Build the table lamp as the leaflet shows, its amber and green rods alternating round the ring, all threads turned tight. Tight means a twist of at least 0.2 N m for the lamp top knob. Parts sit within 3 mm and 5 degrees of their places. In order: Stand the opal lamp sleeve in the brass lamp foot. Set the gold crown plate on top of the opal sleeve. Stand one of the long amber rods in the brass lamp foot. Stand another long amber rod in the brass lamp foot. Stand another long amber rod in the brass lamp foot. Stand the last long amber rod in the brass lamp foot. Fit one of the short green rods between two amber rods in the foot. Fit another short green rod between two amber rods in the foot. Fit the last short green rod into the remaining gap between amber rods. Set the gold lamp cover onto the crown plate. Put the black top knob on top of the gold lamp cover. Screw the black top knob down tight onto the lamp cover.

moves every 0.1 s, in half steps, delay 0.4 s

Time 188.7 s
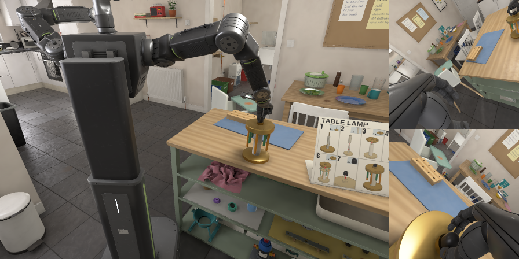C527 R578609492500600500549500587028t513519605i520559606m505559605r492534553l482533548e528513438 L387536586502600499410501457037t512486605i519436605m505436605r492466555l482467550e308498531

R500496500502386501500t500504501i500494500m500496501
R500496500502404501500
R500496500500434500500t500504500i499494500m500495500e528506562
R498496499500466500500t500501499i499498499m500498499
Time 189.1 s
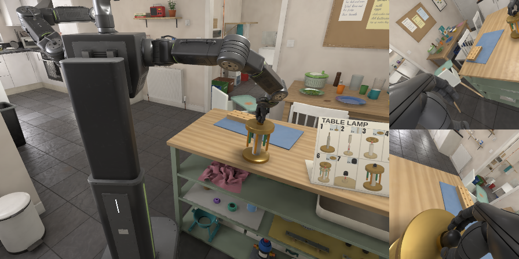C527 R578610491500600499479501598027t513519604i520559606m505559605r492534554l482533549e531527439 L387536587502600499410501457037t512486605i519436605m505436605r492466555l482467550e308498531

R498496499500500500500t500506499i499496499m500497499e506484514 Le500500500
R499496497500530500500t501511497i499494498m500496498r500500498l500500498
R499496497500560500500t501512497i499493498m500496498l501500498
R496498498500590500500t501508498i499494499m500497499r500500497
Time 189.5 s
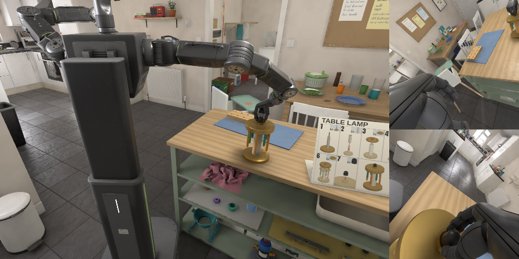C527 R578610491501600500428500570022t513522605i521556606m505556606r492534555l482533550e537531452 L387536587502600499410501457037t512486605i519436605m505436605r492466555l482467550e308498531

R496496498500610500500l501500498
R496496498500622500500t502508498i499494498m499496499r500500498
R498496499502624501500t502510498i499494498r500500498l500500498
R498496499503626499500t503511497r499500498l500500498
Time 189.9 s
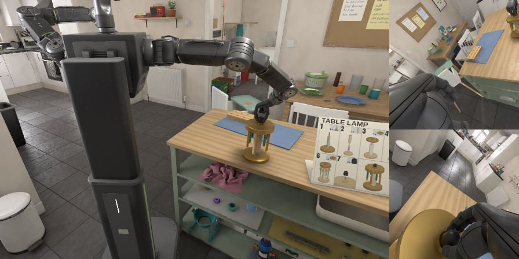C527 R578610491500600499441501581020t512523604i520555606m506555605r492534553l482533548e536527448 L387536587502600499410501457037t512486605i519436605m505436605r492466555l482467550e308498531

R498496499503626499500r499500498
R498496499501626498500r500500498l500500498
R498496499501626498500r500501498l500501498
R498496499501626498500e518438569
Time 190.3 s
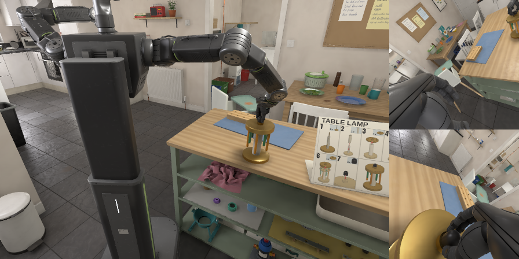C527 R578610492500600499506501600020t511522604i520554605m505555605r492534551l483533546e530517440 L387536587502600499410501457037t512486605i519436605m505436605r492466555l482467550e308498531

R498496499501626498500
R496498498500626500500
R496498498500626500500r500501499l500501500
R496500498500626500500
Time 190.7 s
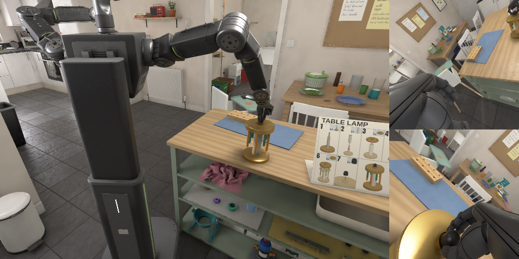C527 R578610492499600499572501570020t512522604i520554605m505554605r492534548l482534544e530506445 L387536586502600499410501457037t512486605i519436605m505436605r492466555l482467550e308498531

R496498498498626499500
R496498498497626501500
R496498498499626502500
R496498498499624502500
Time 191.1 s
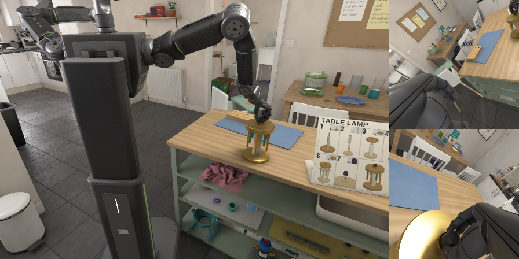C527 R578610491500600501600500504020t511521604i520554605m505554605r492535548l482535543e534503457 L387536587502600499410501457037t512486605i519436605m505436605r492466555l482467550e308498531

R496498500499614502500
R496498500499594502500e516534536
R496498500500566500500
R497498501500538500500
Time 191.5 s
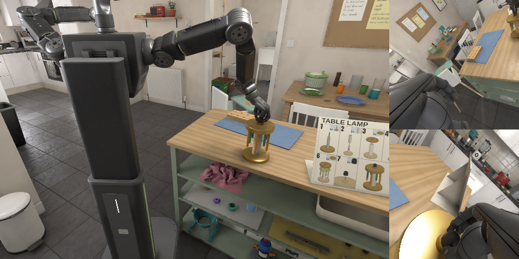C527 R578610491500600500582500443020t511522604i520554605m505554605r492535547l482535543e537507463 L387536587502600499410501457037t512486605i519436605m505436605r492466555l482467550e308498531

Rt502510498m501499500r500501499
Rt502508499i500496499r500501500
hold
Rt502508498m500498499r500500501
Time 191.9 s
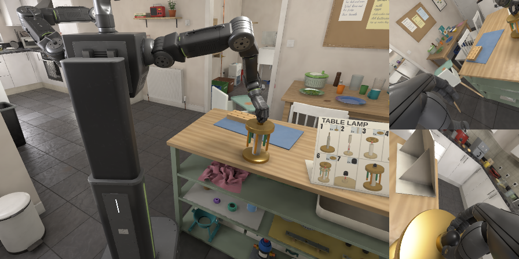C527 R578610491500600500535500406019t512522604i520554605m505554605r492535547l482535543e540513469 L387536587502600499410501457037t512486605i519436605m505436605r492466555l482467550e308498531

Ri499495499
hold
hold
R501498498
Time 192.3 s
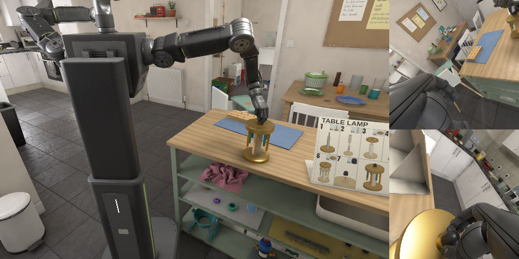C527 R578610492499600500531500405020t512523604i520555606m505555605r492536548l482535543e541514469 L387536587502600499410501457037t512486605i519436605m505436605r492466555l482467550e308498531

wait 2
Rt503509498i499494498
Rt503510498m500497499
Rt503511497i499493498m500496499r499500499
Rt502508498i499495499m500497499r500500499
R498498499501496498500t501503500i500498500m500499500r500500499
R498498499501490498500t500499500i500501500m500501500r500500501e497486505
R498498499500474500500t500498500i500501500m500502500
R498498499500454500500t500498500i500502500m500502500
R498498499500424500500t500498500i500503500m500503500
R499498497500400500500
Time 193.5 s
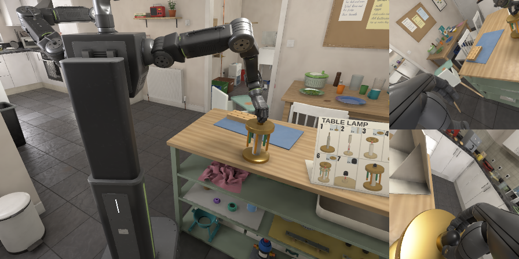C527 R578610492500600500532500405021t512522605i520555606m505555605r492536547l482535543e541514469 L387536587502600499410501457037t512486605i519436605m505436605r492466555l482467550e308498531

R497498496500384500500
R495498497500378500500t501499500i500501500r500500501l500498502
R495498497502376501500t501500500
R495498497501376503500r500500502
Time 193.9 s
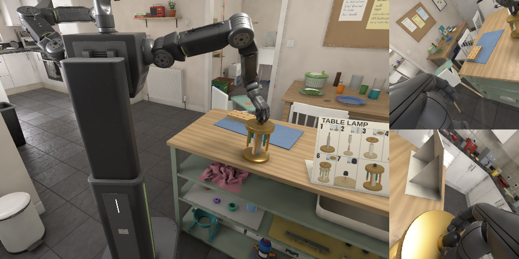C527 R579610492500600500566500425026t511520605i520558606m505559605r492536548l482535543e539508468 L387536587502600499410501457037t512486605i519436605m505436605r492466555l482467550e308498531

R495498497499374502500l501500501
R495498497500374500500
R494498495500374500500r500499501l500500501
R495498493500376500500l500500501
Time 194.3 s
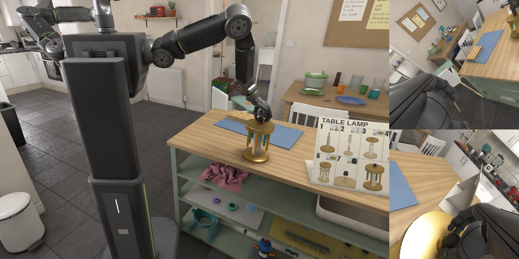C527 R579610492500600500599500486028t513518605i520559606m505559605r492536549l482533545e535501464 L387536587502600499410501457037t512486605i519436605m505436605r492466555l482467550e308498531

R496500489500376500500t499502500
R498502490500376500500t498502499
R498504490500376500500r500500501
R499502493500376500500t499502499
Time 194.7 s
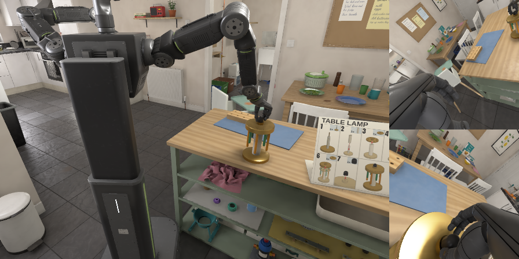C527 R578609493500600500587500549029t513518605i520559606m505559605r492535551l482533546e533501454 L387536587502600498410501457037t512486605i519436605m505436605r492466555l482467550e308498531

R500500496500376500500
R501498498500374500500t501500501r500499501l500500501
R501498498502374501500t501499501r500500502
R500496500502378501500t501501501i500496500m500497500r500499503l500499503
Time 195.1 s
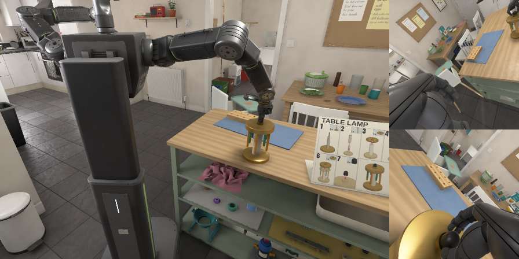C527 R578610492500600499524501597027t512520604i520559606m505559605r492535552l482533546e528520436 L387536586502600499410501457037t512486605i519436605m505436605r492466555l482467550e308498531

R500496500502396501500t500505500i500493500m500495500r500499503
R499496502500420500500t500506500m500495500e533506574
R498496499500452500500t500506500i499498500m500500499r500500501
R496496498500484500500t500503499i499496499m500498499e514490527
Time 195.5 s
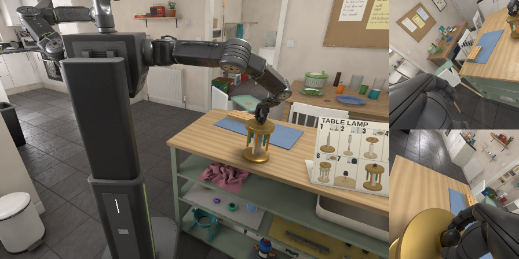C527 R578610491501600499461501592027t512520605i520559606m505559605r492535553l482533547e532528441 L387536587502600499410501457037t512486605i519436605m505436605r492466555l482467550e308498531

R499498497500516500500t500507498i499494498m500496499r500500499l501501499
R498498499500542500500t501511496i499491497m500494498r500500497l501501498
R499498497500572500500i499492498
R499498497500596500500l501500498
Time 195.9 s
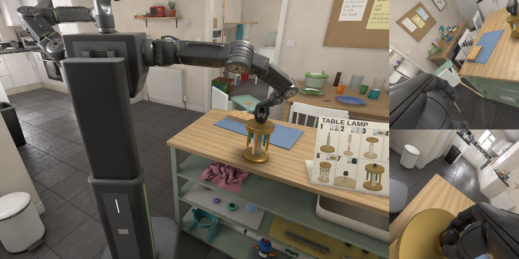C527 R578610491500600500425500567021t513523605i520556606m505557605r492534556l482532550e538531453 L387536587502600499410501457037t512486605i519436605m505436605r492466555l482467550e308498531

R499498497500612500500r500500498l500500498
R499496497500618500500m500496499r500500498
R500496500503622499500r500500498l500500498
R500496500503622499500
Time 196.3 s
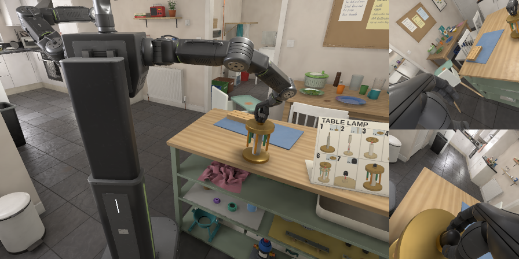C527 R578610491500600499452501588019t512523604i521554606m505555605r492534553l483533548e535527447 L387536587502600499410501457037t512486605i519436605m505436605r492466555l482467550e308498531

R501496498503622499500r500500498l500501498
R499496497501620498500
R498498499500620500500
R498498499500620500500i499495498r500501498l500501499
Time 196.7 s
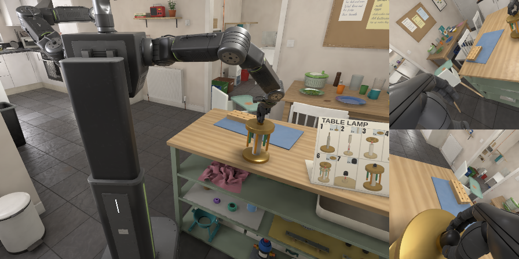C527 R578610492500600499520501598019t512522604i521554606m506555605r492534551l482533545e530517439 L387536586502600499410501457037t512486605i519436605m505436605r492466555l482467550e308498531

R498498499500620500500e523450585
R499498497498616499500
R497498496498600499500
R496498498498578499500t504513497i499496499m499498499r499501499
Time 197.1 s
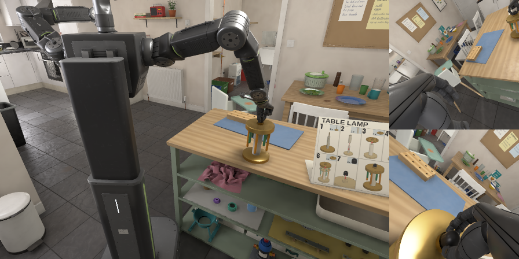C527 R578610492499600500579501561019t511522604i520553606m506554605r492534549l482534544e530506445 L387536586502600499410501457037t512486605i519436605m505436605r492466555l482467550e308498531

R497498496498548499500
hold
hold
hold
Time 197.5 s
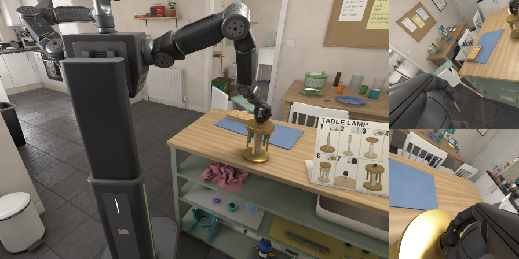C527 R578610491499600500600501505019t511522604i521553605m505555605r492535548l482535543e534502457 L387536587502600499410501457037t512486605i519436605m505436605r492466555l482467550e308498531

hold
hold
R500498500500490500500t502506499i499497499m500499500
R500498500501480498500t500501500i500501500m500499500
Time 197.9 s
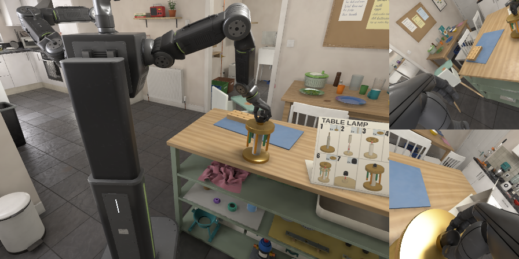C527 R578610491499600499600501496019t512523604i521554606m505555605r491535547l482535543e534502458 L387536587502600499410501457037t512486605i519436605m505436605r492466555l482467550e308498531

R498498499501466498500t500499500m500501500
R498498499503454495500t500499500i500502500m500502500
R499498497504436491500t500499500i500502500m500503500
R497498496505418489500t500498500i500503500m500503500
R496498494506406487500t500496499i500507500m500505500r500500502l500500501
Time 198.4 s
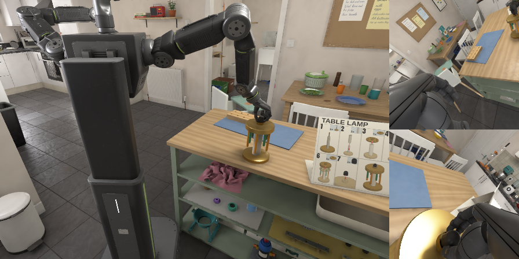C527 R578610491500600500600500505021t512521605i521555606m504555605r491535547l482535543e534502457 L387536587502600499410501457037t512486605i519436605m505436605r492466555l482467550e308498531

R495498491506400487500r500499503l501498503
R495500491508398488500t500497499i499504500m501503500r501498504l501498505
R495504491510402489500t500499500r500499505l500499502
R495506491510416494500t500501501l500500501
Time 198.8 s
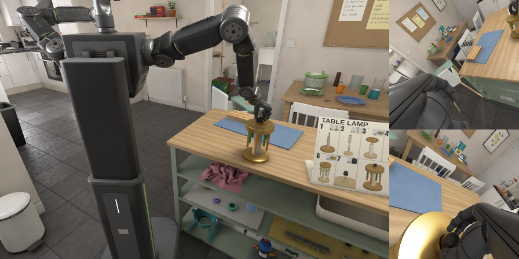C527 R579609492505600503588494547029t513517605i521558606m504559605r491535548l482535543e530506446 L387536587502600498410501457037t512486605i519436605m505436605r492466555l482467550e308498531

R495506491509434495500r500501503l500500501
R496502494505458498500r500500502l501499502
hold
Rr500500501
